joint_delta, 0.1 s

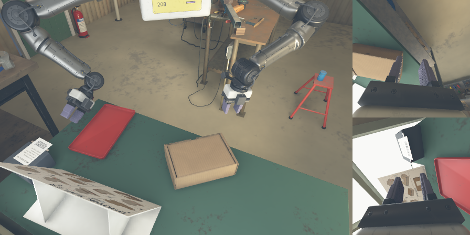R joints 62 73 -124 119 -16 -86 51, 362 -489 976, 67 -60 -44, -29 34 -90, 40. L joints 71 41 -101 108 71 -65 71, 450 150 990, 0 -14 -99, -1 99 -14, 40. Torso joints 517. Base. Camera 1081 -188 1605, -71 13 -70, 18 98 -1

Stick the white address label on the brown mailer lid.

R452514526423421546511500 L501500500500501499499500 B500500500
